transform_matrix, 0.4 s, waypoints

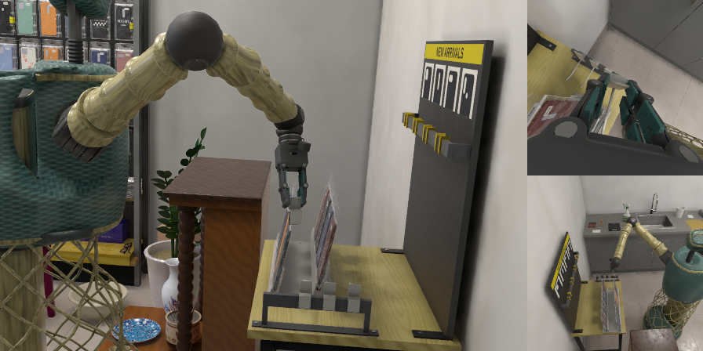R 596 -426 318, -5 -49 -87, -99 11 -1, 29. Base. Camera 96 -1779 717, 28 93 -23, 96 -28 5
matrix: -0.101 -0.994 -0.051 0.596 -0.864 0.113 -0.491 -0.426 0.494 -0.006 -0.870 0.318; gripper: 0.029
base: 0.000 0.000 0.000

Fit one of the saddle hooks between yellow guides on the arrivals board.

matrix: 0.194 -0.974 0.115 0.680 -0.848 -0.225 -0.480 -0.343 0.493 -0.005 -0.870 0.415; gripper: 0.020
